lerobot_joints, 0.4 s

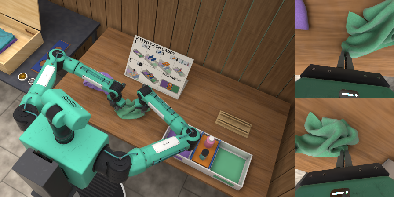R joints 75 36 -88 103 77 -86 30, 557 -135 49, 0 0 -100, 61 -79 0, 4. L joints 86 22 -104 106 83 -76 77, 495 22 46, -1 0 -100, -16 -99 0, 4. Torso joints 615. Base. Camera -264 -488 1562, 51 21 -84, 46 -89 6
{"right_j1.pos": 75.3, "right_j2.pos": 35.9, "right_j3.pos": -88.4, "right_j4.pos": 103.3, "right_j5.pos": 76.6, "right_j6.pos": -85.8, "right_j7.pos": 30.2, "right_grip.pos": 4, "left_j1.pos": 86.3, "left_j2.pos": 21.6, "left_j3.pos": -103.9, "left_j4.pos": 106.3, "left_j5.pos": 82.6, "left_j6.pos": -76.4, "left_j7.pos": 76.7, "left_grip.pos": 4, "t1.pos": 615.4, "forward.pos": 0.0, "left.pos": 0.0, "turn_left.pos": 0.0}

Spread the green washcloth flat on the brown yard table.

{"right_j1.pos": 80.0, "right_j2.pos": 34.9, "right_j3.pos": -82.3, "right_j4.pos": 99.8, "right_j5.pos": 82.3, "right_j6.pos": -93.6, "right_j7.pos": 38.3, "right_grip.pos": 0, "left_j1.pos": 92.7, "left_j2.pos": 21.8, "left_j3.pos": -99.2, "left_j4.pos": 100.8, "left_j5.pos": 91.2, "left_j6.pos": -81.9, "left_j7.pos": 72.2, "left_grip.pos": 0, "t1.pos": 617.0, "forward.pos": -0.2, "left.pos": 0.0, "turn_left.pos": 0.0}
